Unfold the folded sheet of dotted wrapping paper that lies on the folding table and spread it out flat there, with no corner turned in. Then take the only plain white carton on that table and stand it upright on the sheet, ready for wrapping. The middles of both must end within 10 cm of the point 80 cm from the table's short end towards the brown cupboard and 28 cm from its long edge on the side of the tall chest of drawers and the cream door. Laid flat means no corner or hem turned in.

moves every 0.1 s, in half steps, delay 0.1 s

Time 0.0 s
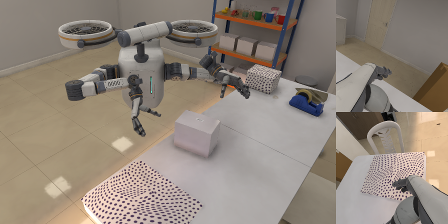C534 R482677484575559470442539429096t515488623i521606624m504606625r487607622l472604602e398641498 L577643498505552415400507498096t515512623i521394624m504394625r487393622l472396602e578662582

hold
E490502
E464507
E431513
E404519
E396520
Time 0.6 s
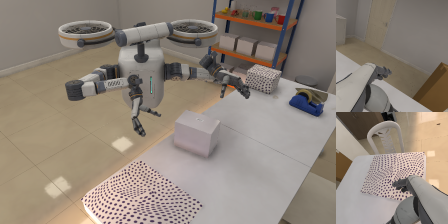C534 R482677484575559470442539429096t515488623i521606624m504606625r487607622l472604602e398641498 L577643498505552415400507498096t515512623i521394624m504394625r487393622l472396602e578662582

E409518
E440512
hold
hold
hold
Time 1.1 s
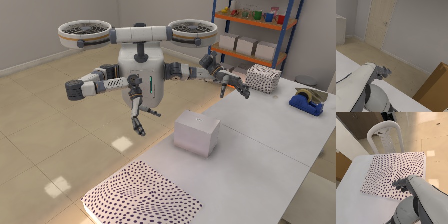C534 R482677484575559470442539429096t515488623i521606624m504606625r487607622l472604602e398641498 L577643498505552415400507498096t515512623i521394624m504394625r487393622l472396602e578662582

hold
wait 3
R500492500e500492500 L500492500e500492500
R500480500e500480500 L500480500e500480500
R500466500e500466500 L500466500e500466500
R500454500e500456500 L500454500e501456496
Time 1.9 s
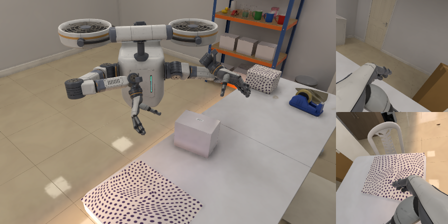C534 R482673484575559470442539429096t515488623i521606624m504606625r487607622l472604602e398637498 L577639498505552415400507498096t515512623i521394624m504394625r487393622l472396602e578658582

R500446500e500450502 L500446500e501450494
R500452500e500456500 L500452500e500454498
R500456500e500458500 L500456500e500456500
R500458500e500456500 L500458500e500458500
R500458500e500456500 L500458500e500458500
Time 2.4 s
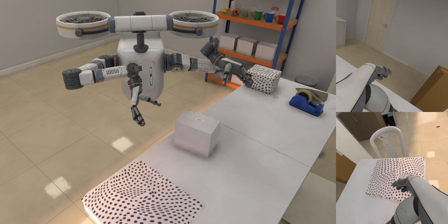C534 R482660484575559470441539429096t515488623i521606624m504606625r487607622l472604602e398624498 L577625498505552415400507498096t515512623i521394624m504394625r487393622l472396602e578645581

R500458500e500458500 L500458500e500458502
R500456500e500456500 L500456500e500456502
R500460500e500458500 L500462500e499458504
R500474500e500468498 L500474500e496468507
R500490500
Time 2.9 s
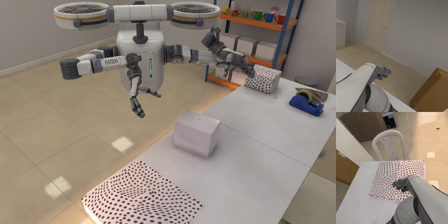C534 R482650484575559470441539429096t515488623i521606624m504606625r487607622l472604602e398613498 L577615498505553415400507498096t515512623i521394624m504394625r487393622l472396602e578634582

R500498500
hold
hold
hold
R471514474493490503500 L514536493497514505500
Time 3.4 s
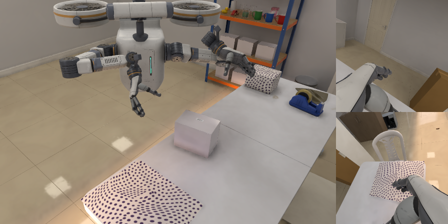C534 R482649484575559470442539429096t515488623i521606624m504606625r487607622l472604602e398613498 L577615498505553415400507498096t515512623i521394624m504394625r487393622l472396602e578634582

R443530449489478506500 L527576487496528509500
R430538443486474507500 L530592486496532511500
R432536443486476507500 L524590484496532509500e454566556
R433536441487476505500 L513588484496532507500
R431534441485476505500 L499584484502530502500
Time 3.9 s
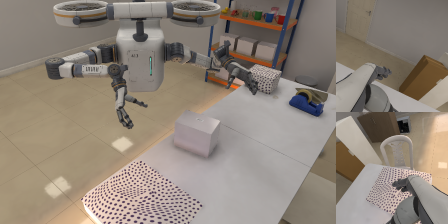C534 R466659470578560481457528414096t515488623i521606624m504606625r487607622l472604602e373621513 L581637493476549416404499527096t515512623i521394624m504394625r487393622l472396602e567653596

R431534441484476507500 L479576483505526497500
R433536441486476507500 L460570484507524493500
R434538443486476507500e475498534 L444564482510522490500
R437536448484476507500 L430560481511522484500
R442534453482478507500 L422558480512522480500e509490494
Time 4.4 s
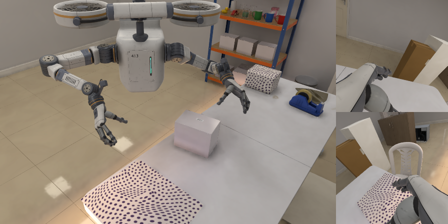C534 R449668457577563490475515404096t515488623i521606624m504606625r487607622l472604602e364623524 L571653489463556426411502546096t515512623i521394624m504394625r487393622l472396602e564655599

R445536458482480509500 L419556479514522480500
R452536468480482508500 L418556481514522480500
R459538473478482508500t500501500r500498500l500499501 L416558481514522480500
R463540480478484510500t500506502i500497501m500498500 L414558480514522480500
R466540487476486509500t500504501i500496501m500495500r500496500l500497502 L414556480514522482500e529484441
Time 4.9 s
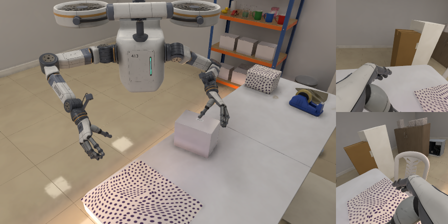C534 R435680448574567492494494400096t515490624i521605624m504606625r488605622l472603603e364621524 L546671483462573443425512565096t515512623i521394624m504394625r487393622l472396602e569653591

R470542496474488509500t500509502m500498500 L416558483514522480500e516504434
R476544505474488509500t500503500i500497500m500496500r500496500 L418558483514522480500e493540433
R481544512472492508500t500505501i500497501m500499500r500497500l500498501 L416558481514522480500
R488544518470492508500t500510501i500493501m500496500r500495500l500496502 L414560480514522480500
R487548522470494508500t500501500i500499500m500499500 L412560482514522480500
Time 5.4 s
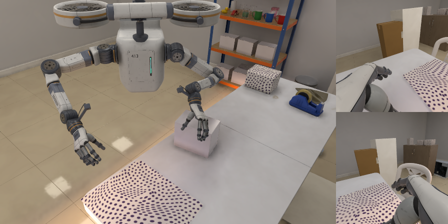C534 R430690449570569483505472404088t515497625i521600626m504602625r488600622l472600605e363630527 L526685479466584458440515579096t515512623i521394624m504394625r487393622l472396602e569660576

R491548525468494508500t500508501i500495501m500497501r500496500l500497502 L410558481514524482500
R492548527468494508500t500497499i500499499m500495500r500497500 L412558482514524482500
R494548527468494508500t500499499r500495500l501497501 L414558482514522480500
R494550527468494508500t500498499i500500499m500496500l500498501 L416556483512522480500
R494550527468494508500t500501499i500497500m500495500r500495500l500497501 L416554483512522482500e440526445
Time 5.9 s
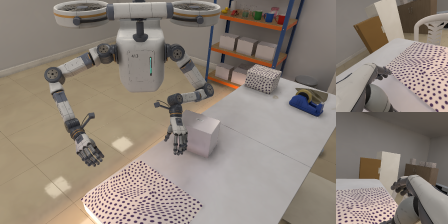C534 R427703455567567467514445417079t515501625i521594626m504595625r488593622l473593608e363642531 L503701475476594476460513591096t515512623i521394624m504394625r487393622l472396602e554675559

R496548528468494508500t500503500i500495500m500495500 L416556483512520482500e438520444
R496550528470494508500t500503500m500495500r500496500l500497501 L416558481512520480500
R494550527470494508500t500504500i500496500m500495500 L414558480514522480500
R494548527470494508500i500499500m500499500r500496500l500497501 L414558482514522482500
R494548527468494508500t500513500i500493500m500497500l500497500 L416556483512522482500
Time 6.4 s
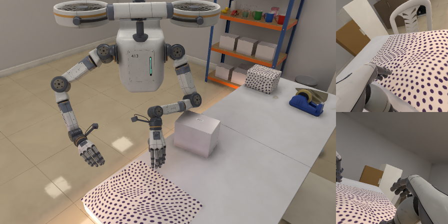C534 R426717463565558451524423440068t515506625i521589626m504588625r488587622l472589609e369655531 L478718470492599493483506598096t515512623i521394624m504394625r487393622l472396602e531681542

R495546525470494508500t500504500i500496500m500496500 L422552484512520482500
R497528516483496505500t500510500i500494500r500499500 L451532490506512489500
Rt500497500i500499500 L484512497
R502500500
Ri500501500
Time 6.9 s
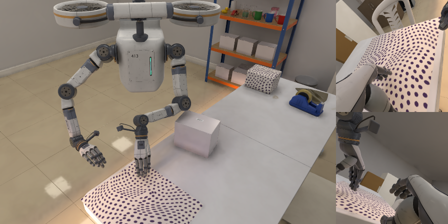C534 R425723466564553445528416453056t515513625i521583626m504584626r488585622l472587609e374662531 L468726467501600498493502600096t515512623i521394624m504394625r487393622l472396602e520681536

R500500500500500500500i500501500 Le506494493
Le517484479
L500498498e523474466
Le525468460
L502500498e523464460
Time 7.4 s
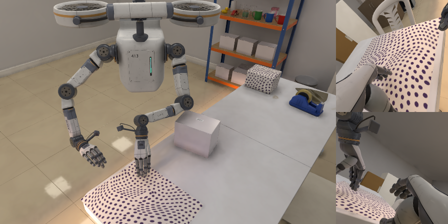C534 R425723466564553445528416453059t515510625i521584626m504584626r488585622l472587609e374662531 L468726467500600498493502600096t515512623i521394624m504394625r487393622l472396602e523678532

L502500498e520462461
Le516460462
L500498498e512460464
Le508464469
hold
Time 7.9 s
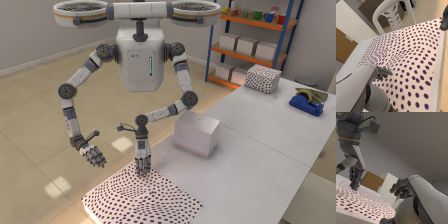C534 R425723466564553445528416453059t515510625i521584626m504584626r488585622l472587609e374662531 L468726467500600498493502600096t515512623i521394624m504394625r487393622l472396602e529666520

hold
hold
L499506506502510500500
L497512514502520500500
L496514518502522500500
